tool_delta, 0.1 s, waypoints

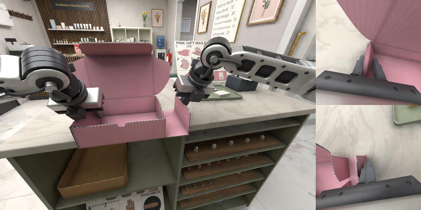R 85 204 392, -26 89 38, 95 17 25, 0. L -213 208 338, -10 80 59, 99 0 17, 26. Base. Head -12 27. Camera 1122, 0 45 89, 100 0 0

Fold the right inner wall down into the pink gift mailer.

R502495496499499500501 L499500502500499500499 B500500500 E502501
